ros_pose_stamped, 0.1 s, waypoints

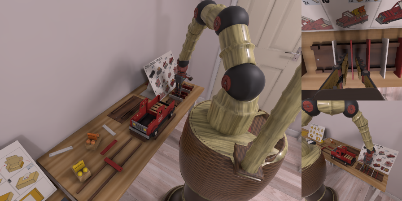R 306 -566 36, 0 0 -100, -27 -96 0, 22. Base. Camera 178 557 799, 25 -76 -60, -95 -32 1
pose: {position: {x: 0.3062, y: -0.5655, z: 0.0359}, orientation: {x: -0.991, y: 0.135, z: 0.001, w: 0.000}}
gripper: {position: 0.0220}
base: {forward: 0.0000, left: 0.0000, turn_left: 0.000}

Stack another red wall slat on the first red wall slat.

pose: {position: {x: 0.3068, y: -0.5660, z: 0.0364}, orientation: {x: -0.991, y: 0.131, z: -0.001, w: -0.001}}
gripper: {position: 0.0000}
base: {forward: 0.0000, left: 0.0001, turn_left: 0.000}
